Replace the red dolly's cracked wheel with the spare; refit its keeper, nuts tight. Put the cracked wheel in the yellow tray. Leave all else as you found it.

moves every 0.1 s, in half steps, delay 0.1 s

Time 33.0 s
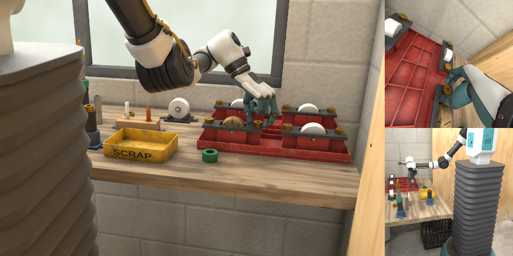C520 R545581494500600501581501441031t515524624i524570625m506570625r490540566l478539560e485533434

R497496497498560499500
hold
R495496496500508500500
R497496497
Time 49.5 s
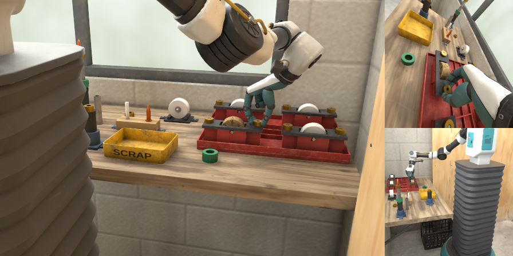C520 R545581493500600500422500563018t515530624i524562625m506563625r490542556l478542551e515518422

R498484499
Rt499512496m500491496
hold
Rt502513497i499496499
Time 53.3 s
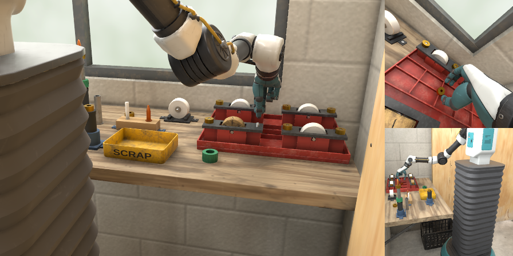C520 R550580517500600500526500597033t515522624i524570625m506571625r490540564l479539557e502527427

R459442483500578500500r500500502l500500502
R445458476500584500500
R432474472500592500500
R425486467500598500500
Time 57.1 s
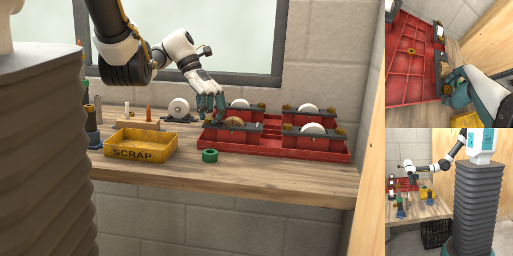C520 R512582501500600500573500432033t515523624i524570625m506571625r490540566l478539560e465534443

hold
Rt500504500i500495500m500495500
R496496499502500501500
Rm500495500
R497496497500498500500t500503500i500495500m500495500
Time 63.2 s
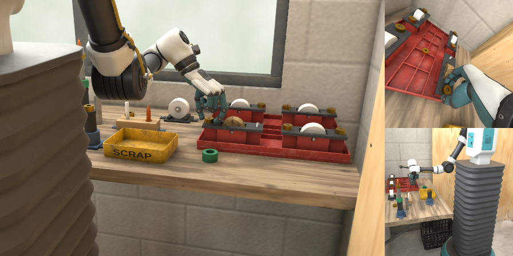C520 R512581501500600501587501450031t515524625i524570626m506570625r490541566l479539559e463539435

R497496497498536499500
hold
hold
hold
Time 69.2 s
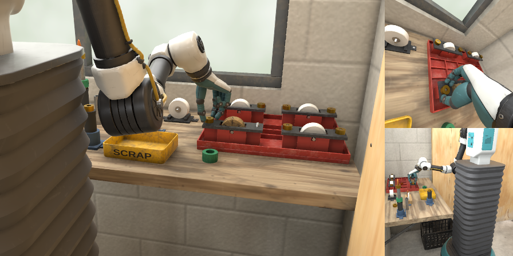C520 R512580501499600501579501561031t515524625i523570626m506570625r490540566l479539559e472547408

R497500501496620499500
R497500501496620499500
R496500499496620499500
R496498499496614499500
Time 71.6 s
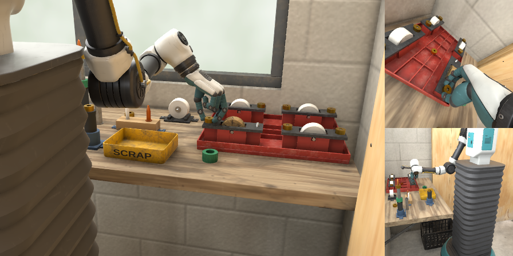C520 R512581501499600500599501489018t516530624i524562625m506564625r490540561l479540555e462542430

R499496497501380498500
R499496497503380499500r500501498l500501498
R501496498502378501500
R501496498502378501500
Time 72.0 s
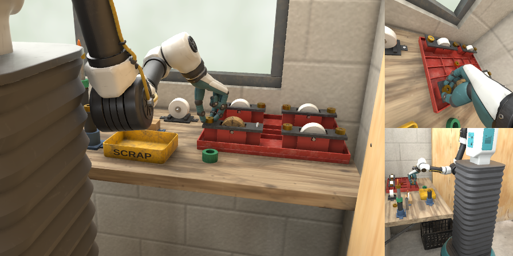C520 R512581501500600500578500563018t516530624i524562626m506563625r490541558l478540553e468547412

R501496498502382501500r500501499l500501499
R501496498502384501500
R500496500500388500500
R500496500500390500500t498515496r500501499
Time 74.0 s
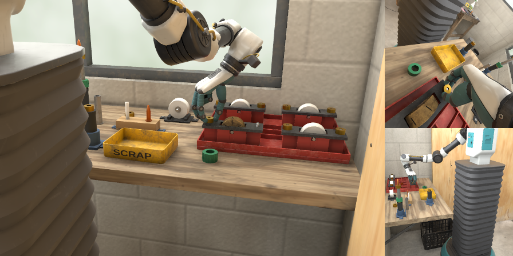C520 R512581501500600500403500477018t516530625i524563626m507564625r490542556l478542551e493521445

R497494501500536500500t500497500i499503500m500503500
R497492501500564500500t500495500i499505500m500505500
R499492497499590502500t499494500i499507499m500506500r500498503l500499503
R498492495499608502500t499496500i499506499m500503500r500498506
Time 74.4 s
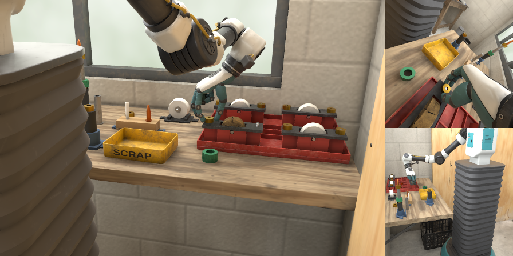C520 R512581502501600500400501506026t517526625i524567626m507568625r490542556l478542551e496524438

R498494495499614502500i500503500r500498506l501497504
R495494496499614502500t499500500i500499500r500500503l501499504
R496496499502612501500r500500502l501499504
R496496501502610501500r500500502l500500504
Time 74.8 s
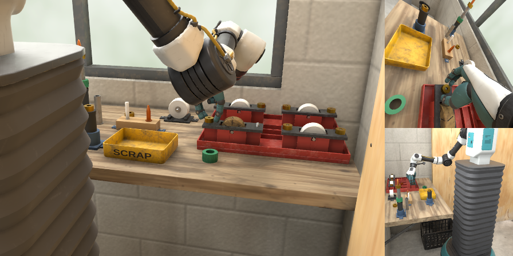C520 R512580501500600499431501572032t516523625i524571625m507570625r490540562l479539556e503532414

R497498501502610501500l500500502
R497498501500608500500r500500502l500500501
R498498499500608500500r500500502
R498498499500612500500
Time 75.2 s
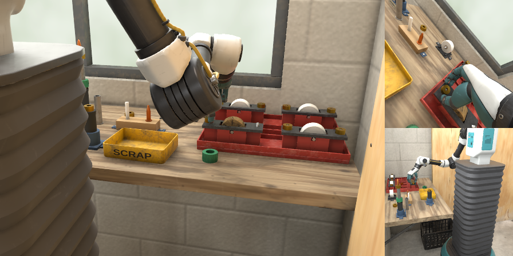C520 R512580501499600500495500600031t515524625i524570625m507570625r490540565l478539559e496539401

R498498499500616500500
R498500499498618499500
R499500502496620499500
R499498502497620497500
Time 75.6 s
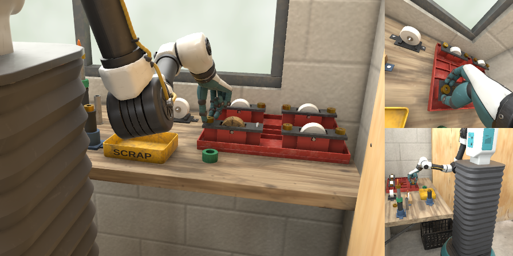C520 R512580501499600501565500576031t515524625i524570625m507570625r490540566l479539559e477546404

R497498501497620497500
R497500501498620499500
R497500501498620499500
R498500499498618499500
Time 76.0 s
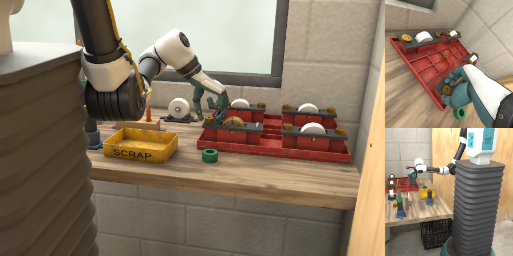C520 R512581501499600501600501506031t515524625i524570625m507570625r490540566l479539559e464545420

R496498499496612499500
R498496499496598499500
R498496499498572499500
R499496497498540499500
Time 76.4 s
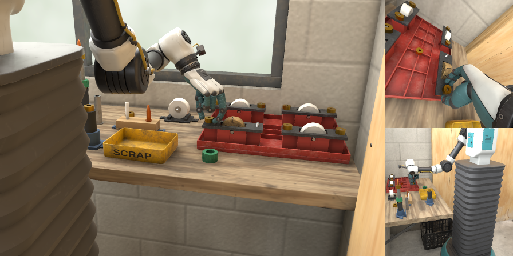C520 R512581501500600500580500440031t515524625i524570625m507570625r490540566l479539559e464537439

hold
hold
hold
Rt500505500i500497500m500496500
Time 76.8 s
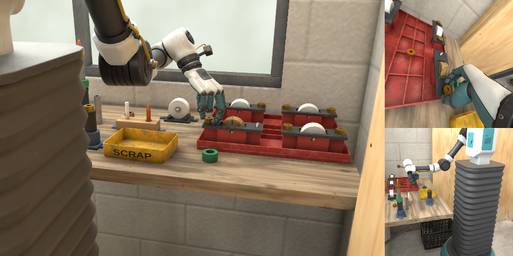C520 R512581501500600500573500431031t515524625i524570625m507570625r490540566l479539559e465534443

R498496499502498501500t500506500i500495500m500495500
Rt500506500i500495500m500495500
R499496497500498500500t500505500i500495500m500495500
Rt500500499i500495500m500495500
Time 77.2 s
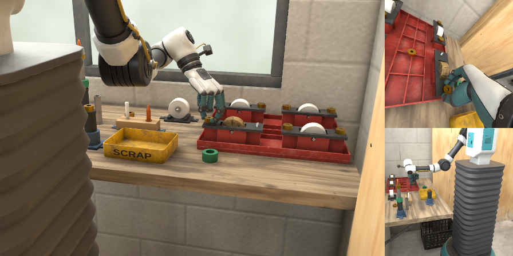C520 R512581501500600501573501432023t515528625i524565625m507566625r490540566l479539559e465534443

R499498497500496500500i500495500m499500500
R496498499500492500500t500505499i500499500m499498499
R496498499500486500500t501512498i499498499m500496498r500500499l500500499
R496496499500468500500t501515497i499497498m500494498r500500497l501500497
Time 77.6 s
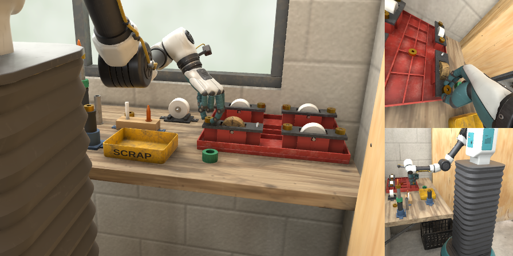C520 R512581501500600500576500435020t515528625i524562626m506564625r490540566l479539559e465534442

R499496497500448500500t500513497i499495498
R499496497502418501500r500500497
R499496497502396501500t500513497m500494498r500500497l501500498
R499496497503384499500t500515496i499494499l500500498
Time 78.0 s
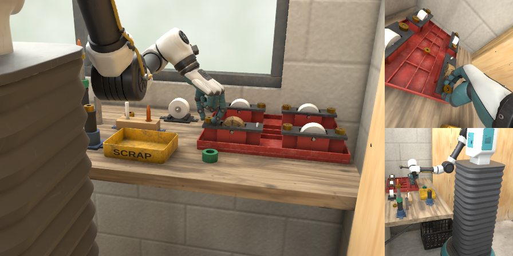C520 R512581501499600500596501470018t516530625i524563625m506564625r490540562l479539556e463539435

R499496497501382498500t500516495i499493498m500493497r500500497l500500498
R501496498501382498500r500500497l500500498
R500496500501382498500l500501498
R500496500503380499500
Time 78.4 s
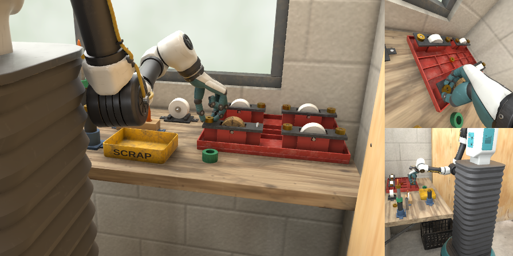C520 R512581501499600499588501547018t517530625i524562625m506563625r491540559l479539554e465547416

R500496500502378501500t498516495i499494498r499501498l500501498
R500496500502382501500
R500496500502384501500
R500496500502388501500r500502499l500501499
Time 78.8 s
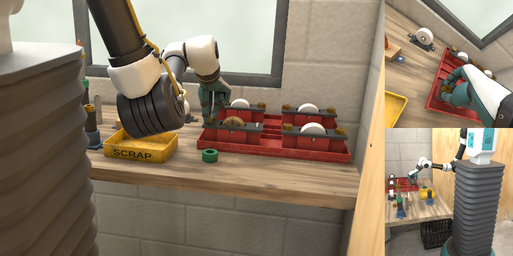C520 R512581501500600500528500596018t517530625i524562625m506563625r490541557l479540552e482545402

R500496500499390502500
R499496502499392502500
R499496502499390502500
R499496502501390503500
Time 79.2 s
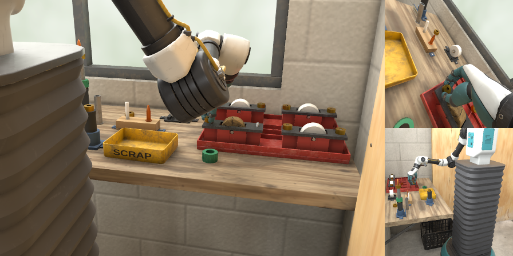C520 R512581501501600500457501590018t516530624i524563625m506563625r490542556l478541551e499536403

R499496502501388503500
R499496502499386502500
R499496502499382502500
R497494501499388502500
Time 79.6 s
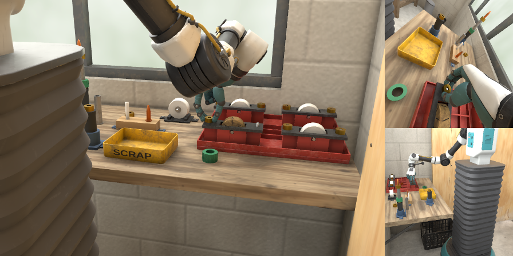C520 R512581501501600501407501537018t516531624i524563625m506564625r490542556l478541551e501530421

R497494501499404502500t497514496i498492498r500501499
R496494501497430501500
R496494501498462499500
hold
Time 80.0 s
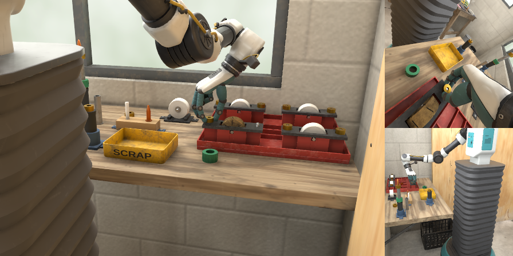C520 R512581501499600501401500483018t516531624i524563625m506564625r490543556l478541551e495522443

hold
R496494501497504501500t498511497i499493498m500494498
R496494501497512501500t499504499i500498499m500498499
R497492501500538500500t500499500i500501500m500501500
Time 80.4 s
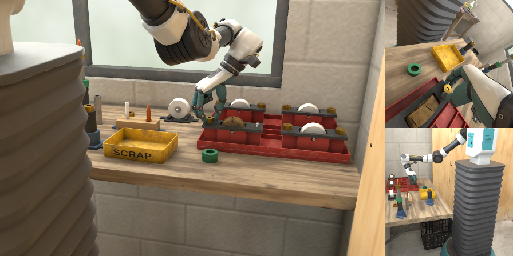C520 R512581501500600500402500479018t516530624i524563625m506564625r490543556l478541551e494521444

R497492501500566500500t500497500i500503500m500503500
R498492499500594500500t500495500i499505500m500505500
R497492497499608502500t500494500i499505500m500506500r500499502l501498502
R496494494499616502500t499496500m500503500r500498506l500498505
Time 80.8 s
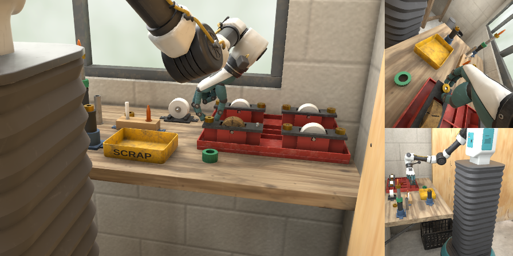C520 R513581502501600500403501524026t516527625i524568626m506568625r490543556l478541551e499527432

R495494496499616502500i500502500r500498504
R494496498501612503500i501500500r500499507
R496496501502610501500i500499500l500501503
R498498499500608500500l500501503
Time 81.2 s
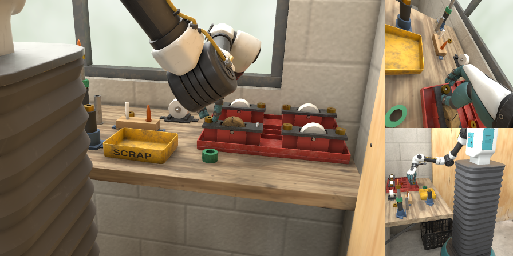C520 R512580501500600500446500584032t515524625i524570626m506570625r490541562l478539556e503533409

R497498501500610500500r500500502
R498498499500610500500
R498498499500612500500r500499501l501499502
R498498499500614500500
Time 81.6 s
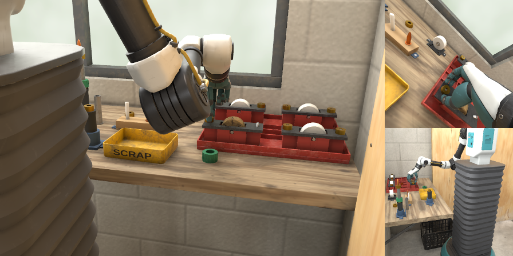C520 R512580501499600500515500599031t515523625i523570626m506570625r490541565l478540558e492541400

R497500501498616499500
R497500501498620499500
R499500502496620499500
R497500501496620499500
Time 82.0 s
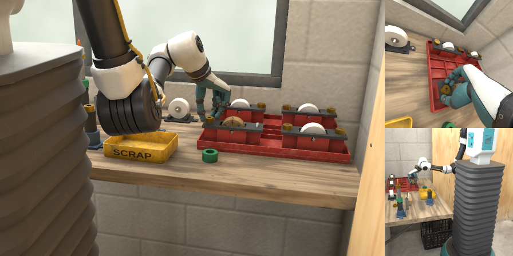C520 R512580501499600501580500560031t515523625i523570626m506570625r490540566l479539560e472547408

R497500501496620499500
R498500499498620499500
R498500499498620499500
R498498499498612499500
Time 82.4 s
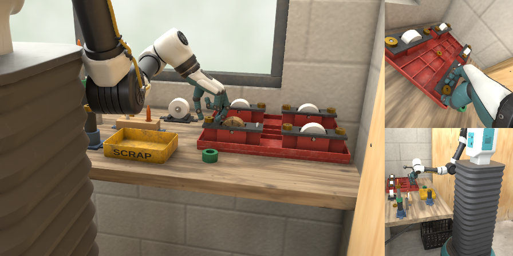C520 R512581501499600501599501485031t515523625i523570626m506570625r490540566l479539560e463544426

R496496499496596501500
R496496499497568501500
R497496497498536499500
hold
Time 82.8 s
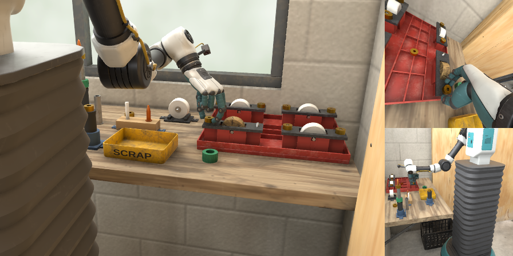C520 R512581501500600501575501434031t515523625i523570626m506570625r490540566l479539560e464535442

hold
R498496499500500500500
hold
hold
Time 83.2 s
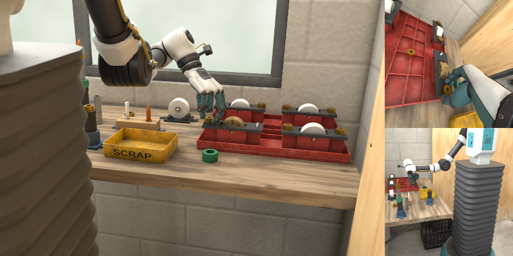C520 R512581501500600500573500432031t515523625i523570626m506570625r490540566l479539560e465534443

Rt500505500i500494500m500495500
R498496499500498500500t500506500
Ri500494500m500495500
Rt500505500i500494500m500495500
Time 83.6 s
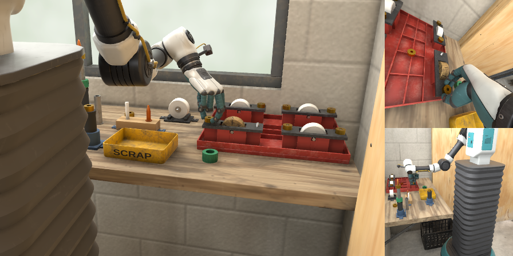C520 R512581501500600500574500432023t515528625i523565626m506566625r490540566l479539560e465534443

R497496497500498500500t500500499i500494500m500499500
Rt500503499i500497499m500498499
R498498499500494500500t500509497i499496498m500496498r500501498l500500498
R498498499500486500500t501512497i499496498r500500497
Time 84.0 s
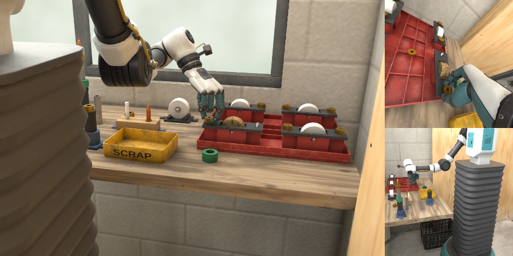C520 R512581501500600500574500433021t515528624i524562626m506565625r490540566l479539560e465534443

R496496499500466500500l501500497
R497496497500446500500i499495499m500496499r500500497
R499496497502422501500i499494498r500500497l501501497
R499496497502404501500t499510498
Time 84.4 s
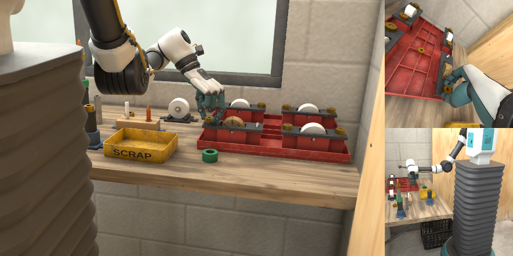C520 R512581501499600500589500455019t516529624i524563626m507564625r491540562l479539557e463537438

R499496497503392499500m499495498r500500497l500500498
R499496497501388498500t499512497i499494498l500500498
R499496497501388498500t499514496i499493498m500495498r500500497l500500498
R499496497501388498500t499515496m500495498r499501498l500501498
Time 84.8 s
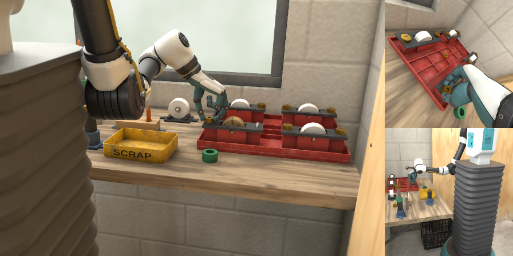C520 R512581501499600500597501524019t516529624i524562625m506563625r491540559l479540554e463545421

R501496498502388501500l500501498
R501496498502388501500r499501499
R501496498502388501500r500501499
R501498498502388501500
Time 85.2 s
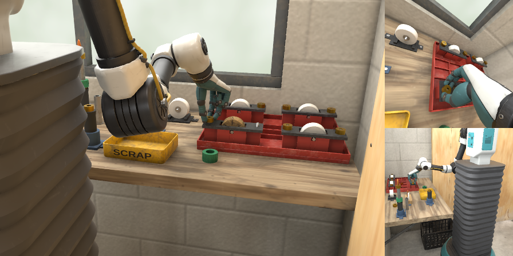C520 R512581501500600500555500584018t517530624i524562625m506564625r490541557l479541552e475547406

R500498500500390500500
R502496501500390500500t498514496r500501499l500501499
R502496501500392500500
R502496501501390503500
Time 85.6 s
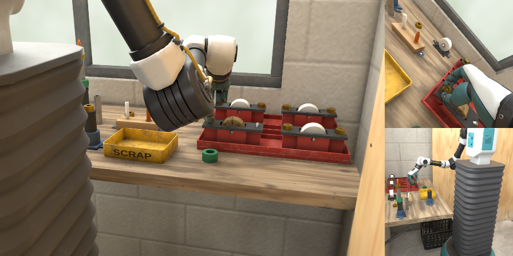C520 R512581501501600500484501599018t517530624i524562625m506564625r490542556l478542551e493540401

R502498501501392503500
R502496501499390502500
R501496503499388502500
R501496503499388502500t497513496m500494498r499501500
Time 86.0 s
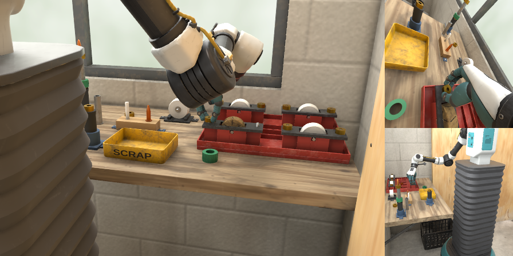C520 R512581501501600500423501563018t516530624i524562625m506564625r490542556l478542551e503533412

R499496502499394502500
R499496502500402500500
R499494504498420499500
R497492503498442499500
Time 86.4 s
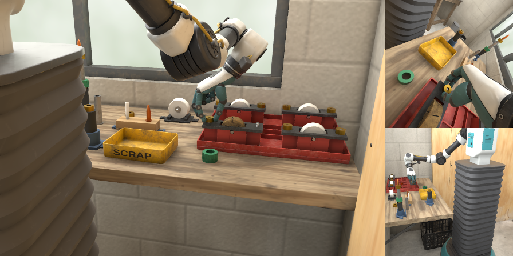C520 R512581501500600501400500501018t516531624i524563626m506564625r489543556l478542551e498526434

R497490501497466501500
R497486501499484502500
R497484501500500500500
R497482501500508500500
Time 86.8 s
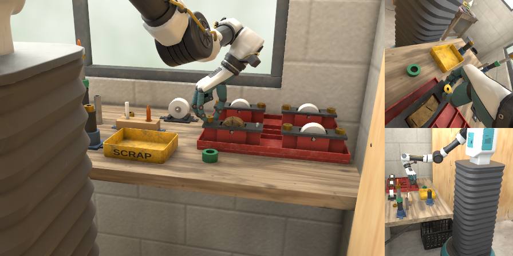C520 R512580501499600500402500479018t515531624i524563626m506565626r489543556l478542551e494521444

R496486501498508499500
hold
Rt500510497
R499494497500502500500t501508498i499495499m500494498
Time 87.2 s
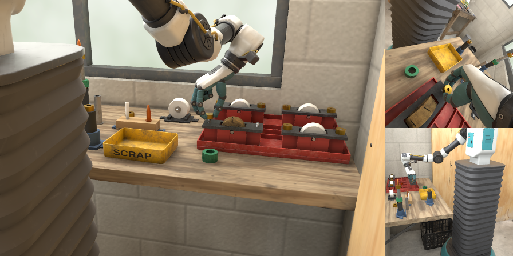C520 R512579501500600500401500483018t513531624i524562625m506565626r489543556l478542551e495522443

hold
hold
hold
hold
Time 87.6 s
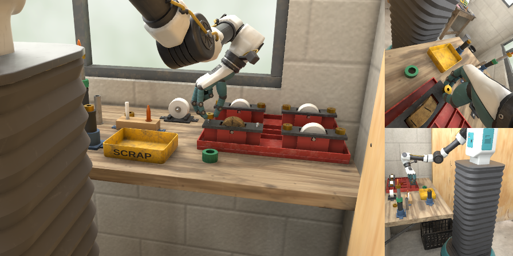C520 R512579501500600500401500484019t513530624i524562626m506565626r489543556l478542551e495522442

hold
Rt502509497
R497496497
hold
hold
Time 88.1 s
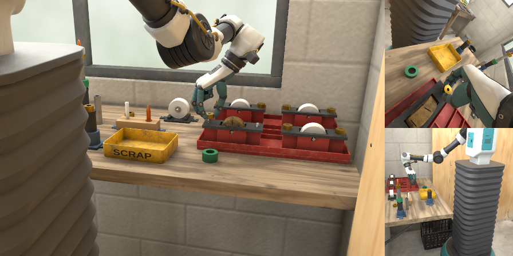C520 R512579501500600500401500484019t514529624i524562626m506565626r489543556l478542551e495522442

R497494497
hold
R496494499500502500500
R498490499500508500500t502509498i499495498
R498484499500516500500
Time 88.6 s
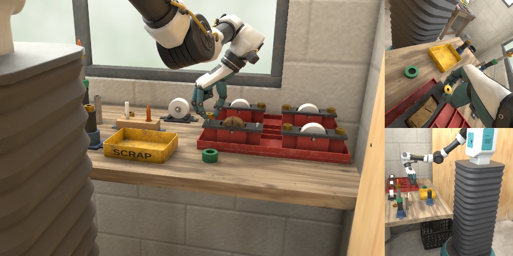C520 R512578501500600500401500484019t514529624i524562626m506565626r489543556l478542551e495522442

R499478497500522500500
R503476503500528500500
R518478521500534500500
R535484540500546500500
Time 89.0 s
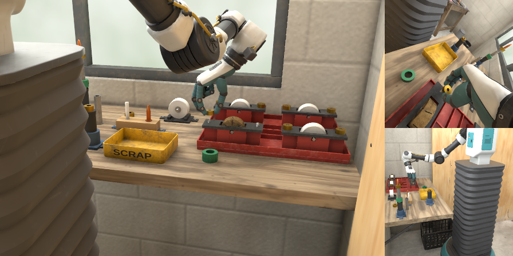C520 R512575501500600500400500498019t515529624i524561625m506564625r489543556l478542551e498524437

R546490556500564500500
R554496564500582500500t501511498m500495498
R557500567501592498500t502512497i499494498m500494497
R551514558501594498500t502514497
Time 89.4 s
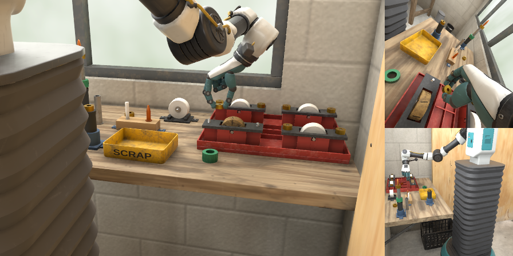C520 R519574510500600499405500530019t515529624i524561625m506564625r489543556l478542551e501519440

R541538546503592499500i498493498m500493497
R527558531503582499500t501514496
R512562515503562499500
R501552504501542498500i499493498
